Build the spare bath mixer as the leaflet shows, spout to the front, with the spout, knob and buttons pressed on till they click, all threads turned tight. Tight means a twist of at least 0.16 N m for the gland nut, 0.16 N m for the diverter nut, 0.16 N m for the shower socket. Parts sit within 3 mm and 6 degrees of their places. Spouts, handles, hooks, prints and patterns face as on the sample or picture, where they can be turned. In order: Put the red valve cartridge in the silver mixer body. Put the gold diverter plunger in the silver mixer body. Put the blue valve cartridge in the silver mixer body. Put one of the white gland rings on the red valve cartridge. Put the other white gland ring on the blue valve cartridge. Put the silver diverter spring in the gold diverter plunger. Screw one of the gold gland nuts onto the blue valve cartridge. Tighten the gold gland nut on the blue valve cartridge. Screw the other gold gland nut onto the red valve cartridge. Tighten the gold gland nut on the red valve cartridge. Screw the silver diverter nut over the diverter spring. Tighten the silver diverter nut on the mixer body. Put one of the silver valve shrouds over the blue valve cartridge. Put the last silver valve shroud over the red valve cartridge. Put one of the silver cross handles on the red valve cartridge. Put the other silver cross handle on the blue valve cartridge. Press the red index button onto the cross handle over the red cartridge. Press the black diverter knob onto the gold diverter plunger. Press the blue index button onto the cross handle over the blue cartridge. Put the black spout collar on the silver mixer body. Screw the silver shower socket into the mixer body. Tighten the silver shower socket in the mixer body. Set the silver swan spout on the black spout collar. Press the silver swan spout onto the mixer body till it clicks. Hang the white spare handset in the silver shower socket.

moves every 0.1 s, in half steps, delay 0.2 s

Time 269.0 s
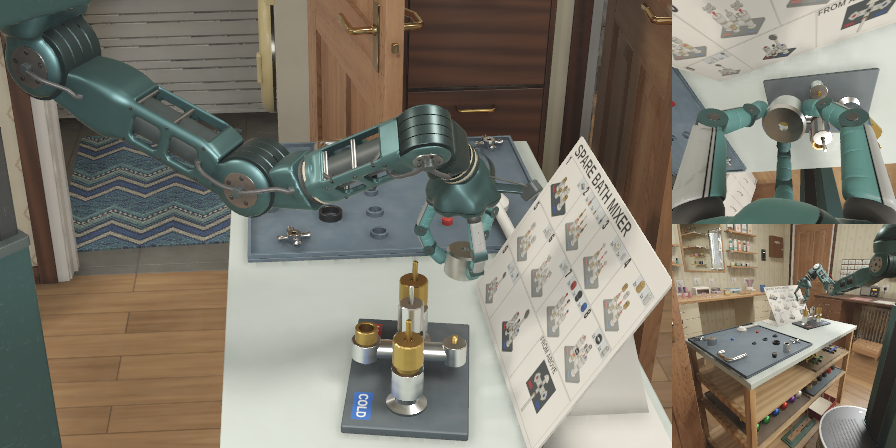C528 R543690584507599513431515429045t500470652i528516652m474515652e473662591

R436486411500492494500
R436492423500492494500
R445496439500490494500
R463500461500492494500
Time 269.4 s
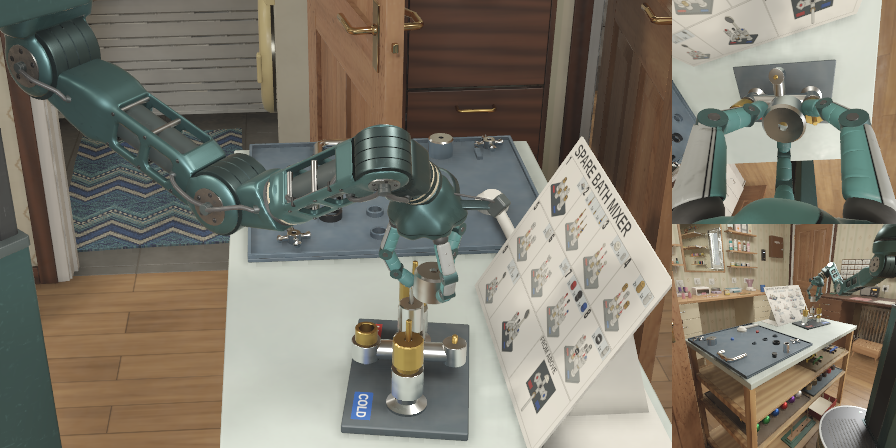C528 R528687562512598514437519425045t500470652i528516652m474515652e463663576

R483510483499494496500
R494514497
R500512503
hold
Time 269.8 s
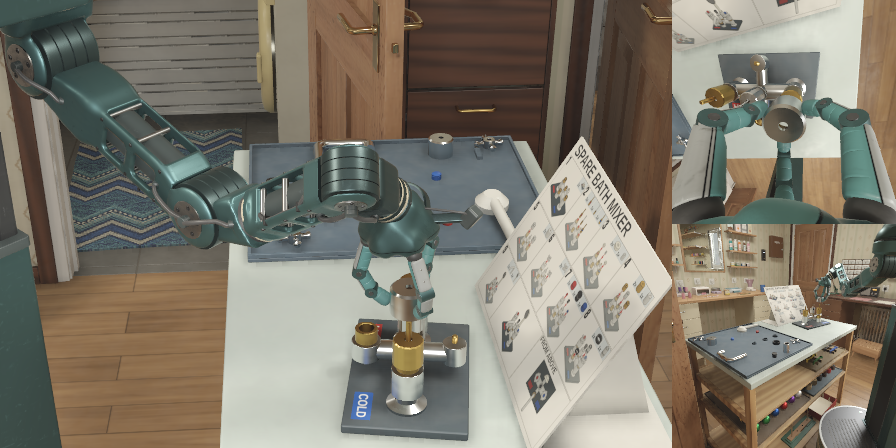C528 R523688557515598514442520421045t500470652i528516652m474515652e460665573

R500500500t500509497i487493495m513494495
hold
hold
hold
Rm513494495
